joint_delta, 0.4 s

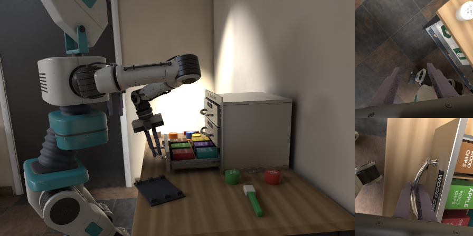R joints 99 34 -117 137 -111 79 46, 322 -153 47, 19 -11 -97, 84 -49 22, 14. L joints 72 79 -62 129 -85 100 -101, 331 330 159, 0 0 -100, 50 -87 0, 62. Torso joints 292. Base. Camera -200 -1098 417, 55 81 -20, 82 -56 -4

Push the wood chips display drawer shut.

R520519431436361524462486 B500500500
